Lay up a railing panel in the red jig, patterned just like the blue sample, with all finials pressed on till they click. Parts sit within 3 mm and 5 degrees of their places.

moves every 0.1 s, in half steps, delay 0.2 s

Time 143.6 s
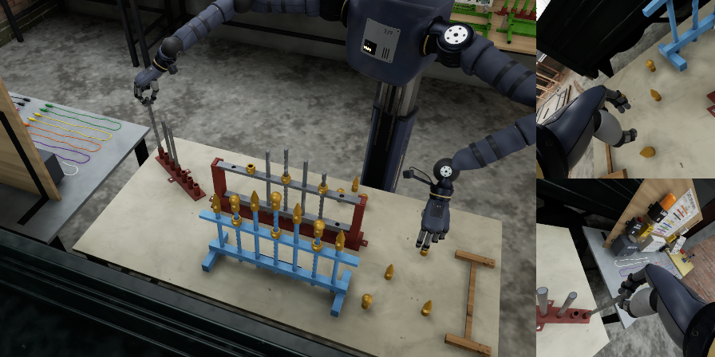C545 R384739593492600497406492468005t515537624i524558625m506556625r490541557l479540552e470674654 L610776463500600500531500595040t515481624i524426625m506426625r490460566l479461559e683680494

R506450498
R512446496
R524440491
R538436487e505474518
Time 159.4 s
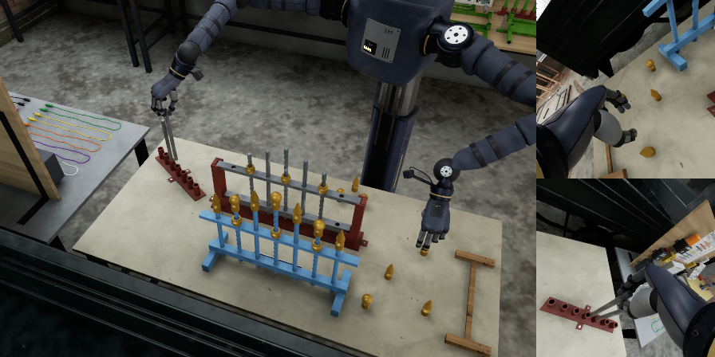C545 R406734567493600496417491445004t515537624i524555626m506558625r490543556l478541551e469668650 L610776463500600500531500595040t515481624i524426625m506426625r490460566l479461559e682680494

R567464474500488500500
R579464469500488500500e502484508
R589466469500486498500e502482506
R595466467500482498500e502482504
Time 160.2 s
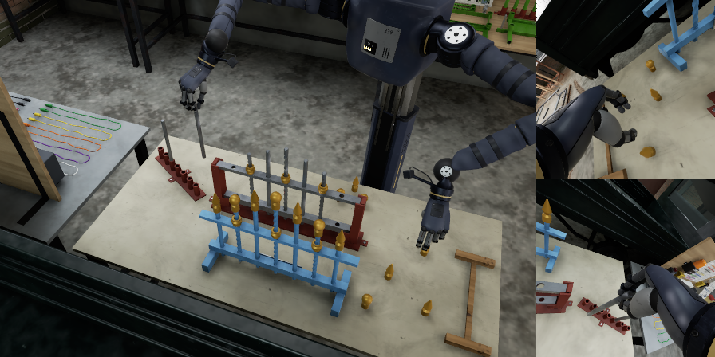C545 R437720555493600494429491430004t515537624i524555625m506558625r490543556l478541551e471662655 L610776463500600500531500595040t515481624i524426625m506426625r490460566l479461559e682680494

R601464473500476500500
R599462475500474500500e500480486
R601464475500472498500e501472478
R601464475500472498500e501474472
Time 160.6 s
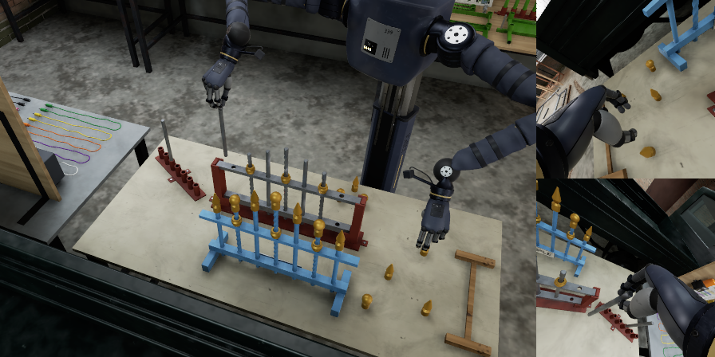C545 R458712549494600493441491420004t515537624i524555625m506558625r490543556l478541551e471659653 L610777463500600500531500595040t515481624i524426625m506426625r490460566l479461559e682680494

R601466477500472500500
R599466475500472500500t500512496
R599472475500472498500
R599476471500472498500
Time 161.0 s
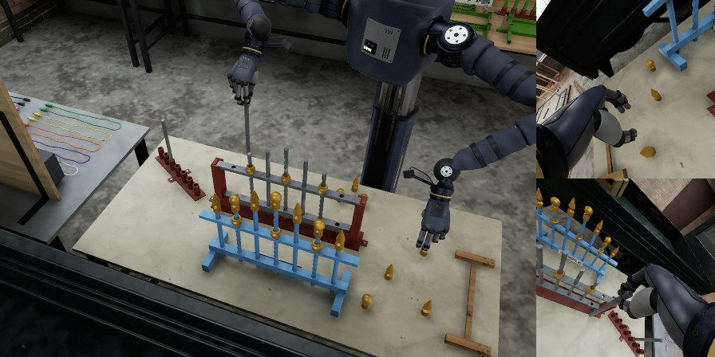C545 R480705543496600492458491410004t515537624i524555625m506558625r490543556l478541551e471654648 L610776463500600500531500595040t515481624i524426625m506426625r490460566l479461559e683680494

R599476465500472500500
R597480459500472500500e510470430
R595484455500474500500
R592488449500478500500
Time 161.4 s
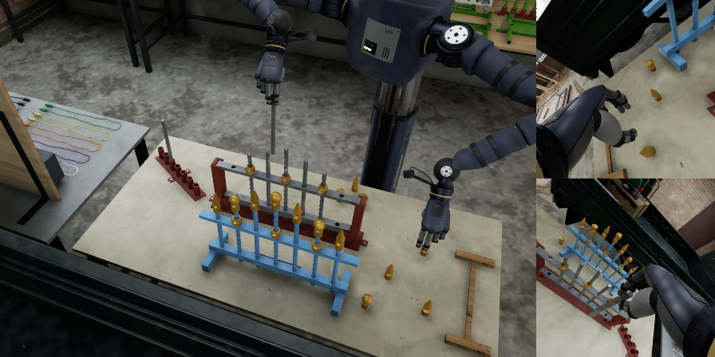C545 R503699535498600492481491402004t514537624i524555625m506558625r490543556l478541551e471648633 L610776463500600500531500595040t515481624i524426625m506426626r490460566l479461559e682680494

R590492441500480498500
R584496435500480498500
R580498431500482500500
R576498427498486500500e541492409
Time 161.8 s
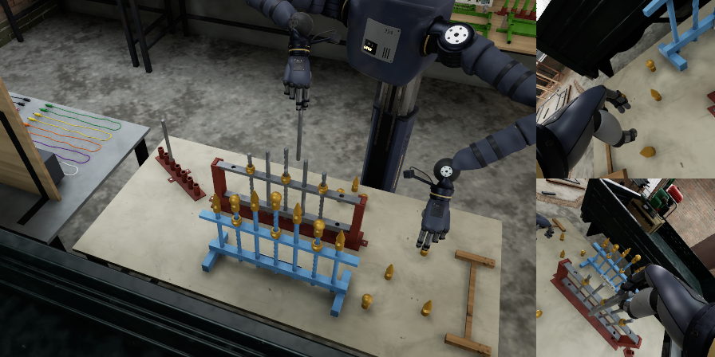C545 R521698525499600492495492400004t514537624i524555625m506558625r490543556l478541551e474646619 L610776463500600500531500595040t515481624i524426625m506426625r490460566l479461559e682680494

R572498426498488500500e545494412
R566496428498488500500e545498420
R558496434498490500500e544502430
R546500444498494498500e540504445
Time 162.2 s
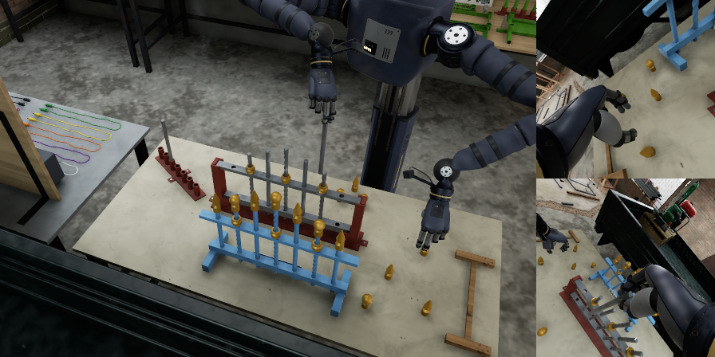C545 R537698509500600492507492401004t514537624i524555625m506558625r490543556l478541551e482644599 L610777463500600500531500595040t515481624i524426625m506426625r490460566l479461559e682680494

R536502455498494498500
R525504469
R517506479500498500500
R510512490
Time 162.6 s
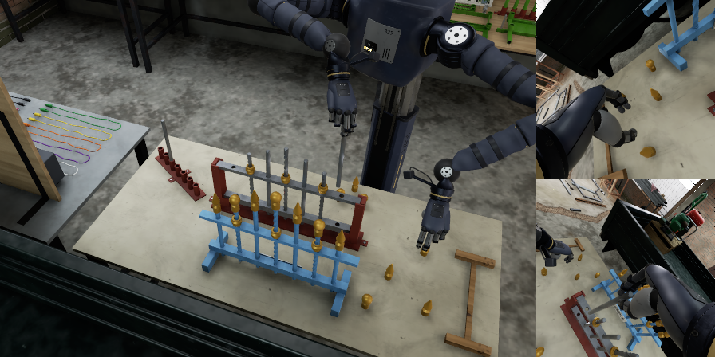C545 R548698496501600492513492401004t514537624i523555625m506558625r490543556l478541551e491645586 L610777463500600501531500595040t515481624i524426625m506426625r490460566l479461559e683680494

R506516496498498500500
R502510500t502511496m500493497
hold
R498498502
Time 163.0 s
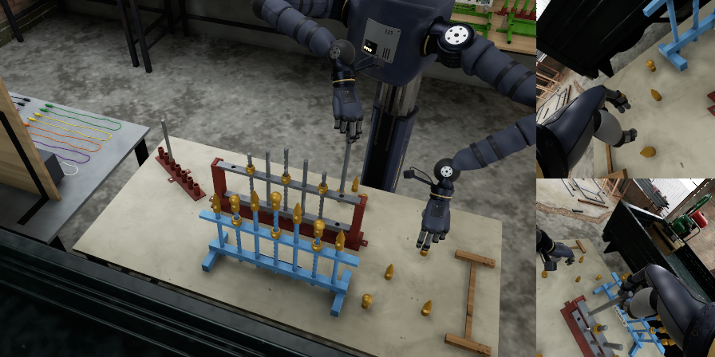C545 R550701493501600492514492401004t514537624i523555625m506558625r490543556l478541551e493647582 L610777463500600500531500595040t515481624i524426625m506426625r490460566l479461559e683680494

hold
hold
hold
R500498502
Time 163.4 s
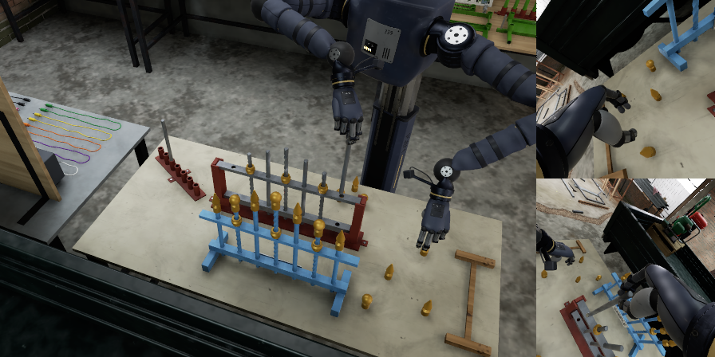C545 R550701493501600491515491401004t514536624i523555625m506558625r490543556l478541551e493647582 L610777463500600500531500595040t515481624i524426625m506426625r490460566l479461559e683680494

hold
hold
hold
hold
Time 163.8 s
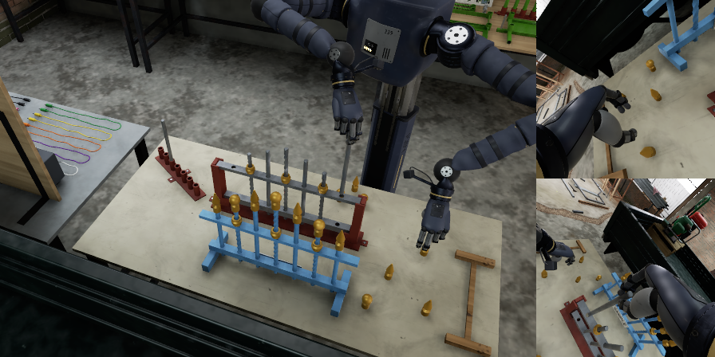C545 R550702493501600491515491401004t514536624i523555625m506558625r490543556l478541551e493647582 L610777463500600500531500595040t515481624i524426625m506426625r490460566l479461559e683680494

hold
R502500502
R502504502
R502508502
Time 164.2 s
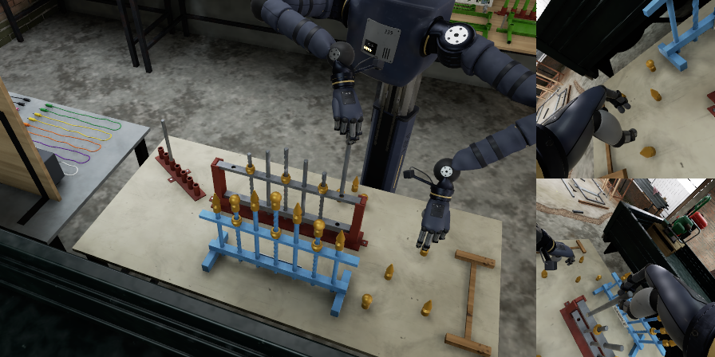C545 R550702493501600491515491401004t514536624i523555625m506558625r490543556l478541551e493647582 L610777463500600500531500595040t515481624i524426625m506426625r490460566l479461559e683680494

R502508502
R504506502
R504506502
R502510502
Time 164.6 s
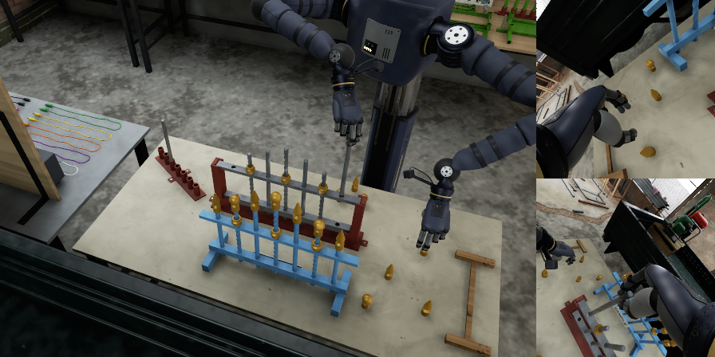C545 R551703493501600491515491401004t514536624i523555625m506558625r490543556l478541551e493648582 L610777463500600500531500595040t515481624i524426625m506426625r490460566l479461559e683680494

R500514502
hold
R500502502
hold
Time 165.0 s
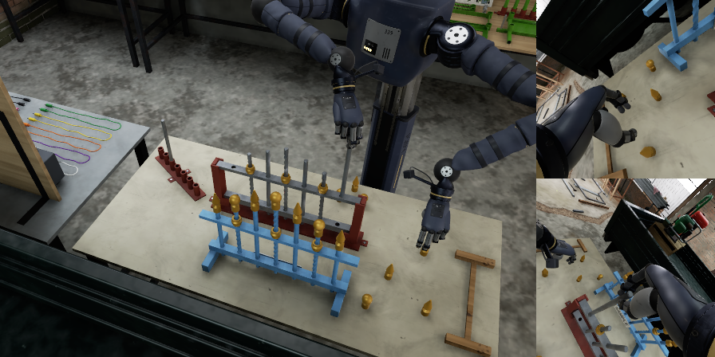C545 R551706494501600491515491401004t514536624i523555625m506558625r490543556l478541551e493650582 L610777463500600500531500595040t515481624i524426625m506426625r490460566l479461559e683680494

hold
R500516500
R498534500
R498546502
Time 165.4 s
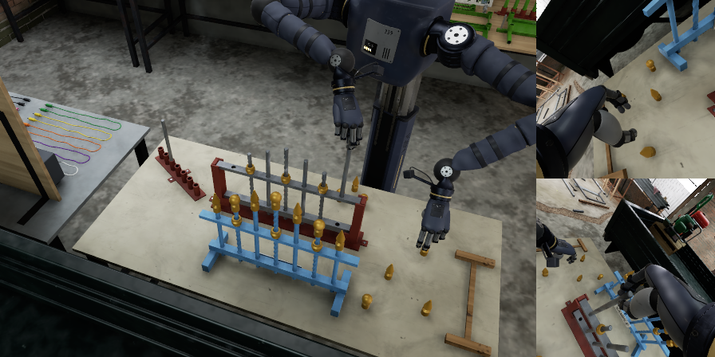C545 R551706494501600491515491401004t514536624i523555625m506558625r490543556l478541551e493650582 L610777463500600500531500595040t515481624i524426625m506426625r490460566l479461559e683680494

R498550502
R498566502
R500582502
R500588502
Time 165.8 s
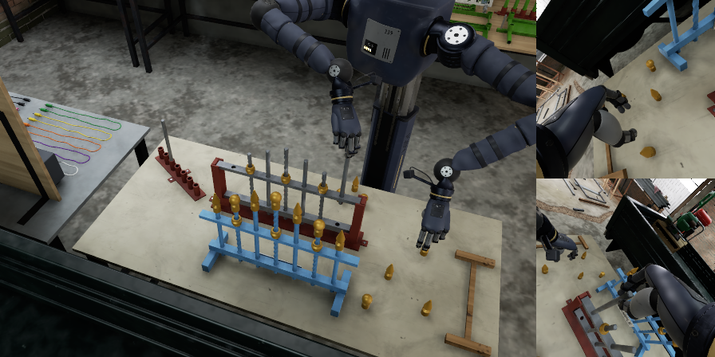C545 R551716494501600491515491401004t514536624i523555625m506558625r490543556l478541551e492655581 L610777463500600500531500595040t515481624i524426625m506426625r490460566l479461559e683680494

R500584500
R500564500
R500546502
R500536502
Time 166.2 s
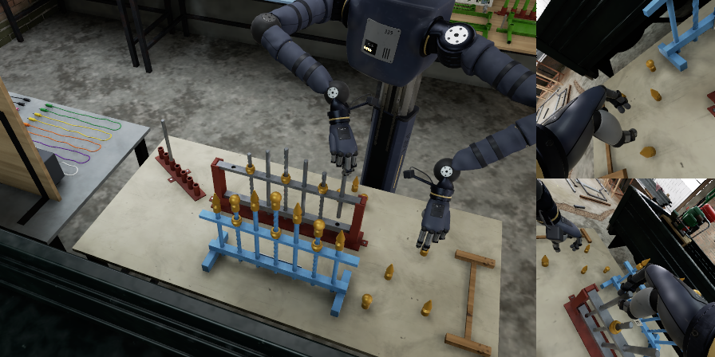C545 R551736494502600492515491401004t514536624i523555625m506558625r490543556l478541551e492668578 L610777463500600500531500595040t515481624i524426625m506426626r490460566l479461559e683680494

R500536502
R500544502
R500550500
R500542500
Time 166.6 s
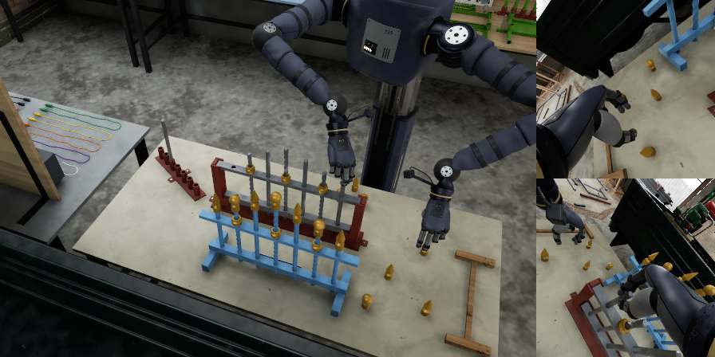C545 R551744494502600491515491401004t514536624i523555625m506558625r490543556l478541551e493673578 L610776463500600500531500595040t515481624i524426625m506426625r490460566l479461559e683680494

R500526502
R500510502
hold
hold
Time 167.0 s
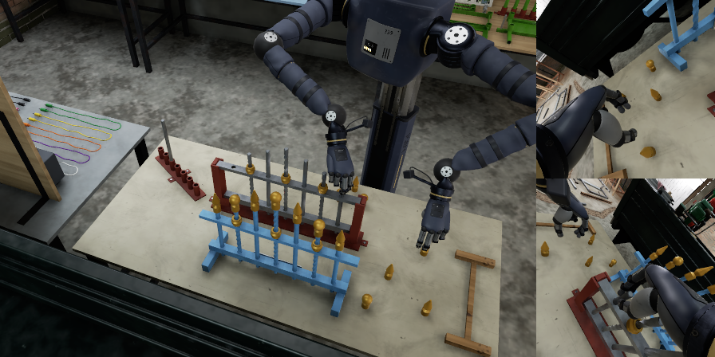C545 R551753494502600491515491401004t514536624i523554625m506557625r490543556l478541551e494679578 L610777463500600500531500595040t515481624i524426625m506426625r490460566l479461559e683680494

R500500500t501506499i499497499m500497499
Rt500501500i500499500m500499500
Rt500499500i500502500m500502500
Rt500498500i500503500m500503500
Rt500496500i500504500m500504500
Rt500495500i500508500m500505500r500499502l500499501
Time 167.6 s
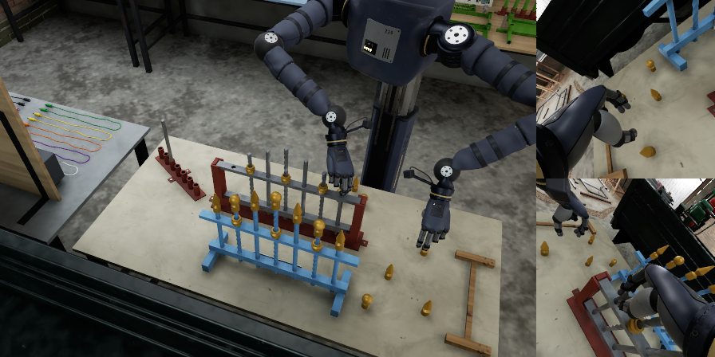C545 R551753494502600491515491401007t514535624i524556626m506559625r490543556l478541551e494679577 L610776463500600500531500595040t515481624i524426625m506426625r490460566l479461559e683680494

Rt501496500r500498504l501497503
Rr500499503l501498505
Rr500499506l500499503
Rr500499505l500500502
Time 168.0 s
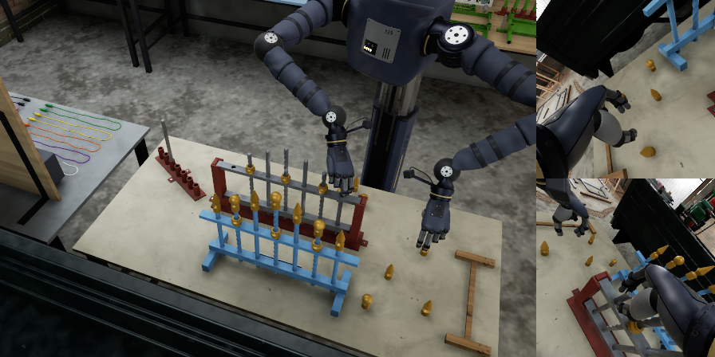C545 R551753494501600491515491401019t515530624i524564625m506564625r490541559l479539554e494679577 L610777463500600500531500595040t515481624i524426625m506426625r490460566l479461559e683680494

Rm501500500l500501503
Rr500500502
Rr500500502l500501503
Rl500500502
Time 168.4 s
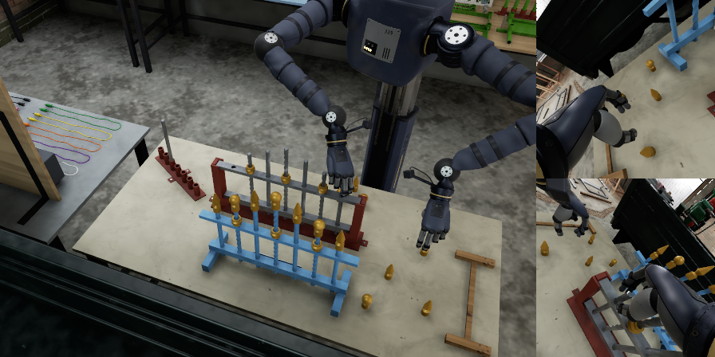C545 R551753494502600491515491401019t515529624i524564625m506564625r490540564l478539557e494679577 L610777463500600500531500595040t515481624i524426625m506426625r490460566l479461559e683680494

hold
R500484500l501499501
R500456500
R494438502500502502500t500497500i500503500m500503500
R488436508
